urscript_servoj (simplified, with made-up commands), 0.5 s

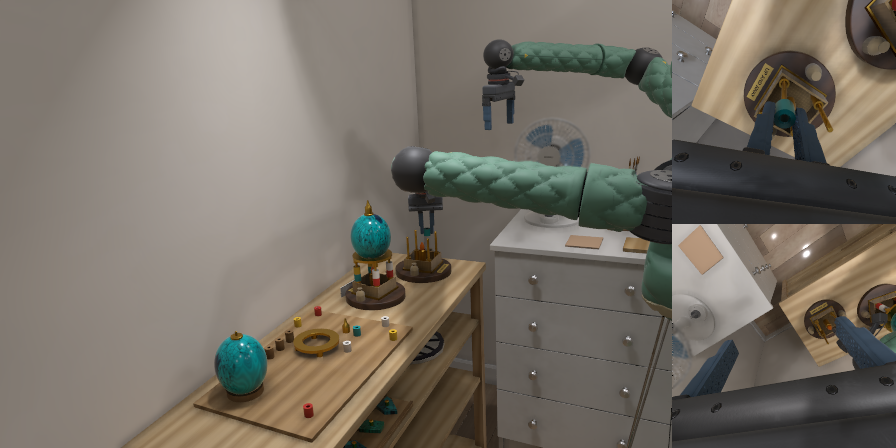R joints 119 40 -95 102 -66 98 -117, 726 -145 1329, 0 0 -100, 0 100 0, 110. L joints 99 22 -108 80 101 -76 5, 900 24 991, 0 -1 -100, 78 63 0, 21. Torso joints 701. Base. Camera -373 1497 1644, 73 -62 -30, -67 -74 -9
right: servoj([2.0699, 0.7038, -1.6601, 1.7847, -1.1573, 1.7165, -2.0473])
right: rq_move(0)
left: servoj([1.7217, 0.3754, -1.8900, 1.3915, 1.7556, -1.3290, 0.0797])
left: rq_move(206)
set_torso([0.701])
set_base([0.000, 0.000, 0.0000])

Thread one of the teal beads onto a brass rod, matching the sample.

left: servoj([1.7039, 0.3745, -1.8927, 1.3894, 1.7416, -1.3170, 0.0813])
left: rq_move(220)
set_base([0.000, 0.000, 0.0004])
